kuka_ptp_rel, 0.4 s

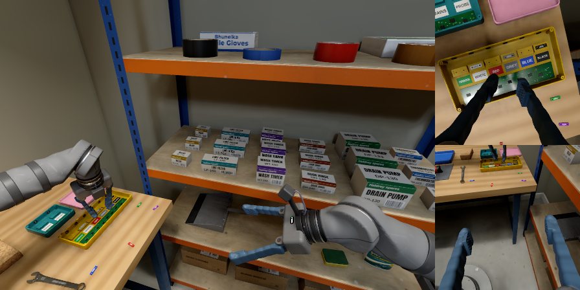R joints 32 63 -41 137 -122 53 -22, 438 -101 152, 39 75 -54, 91 -40 11, 124. L joints 79 47 -84 85 -143 102 50, 639 350 60, 20 17 -97, 68 -74 1, 32. Camera 110 -8 602, 86 -8 -50, -9 -100 0

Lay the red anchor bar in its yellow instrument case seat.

L: PTP_REL {A1 -0.81, A2 3.45, A3 -0.06, A4 8.92, A5 1.60, A6 -4.23, A7 -7.64}
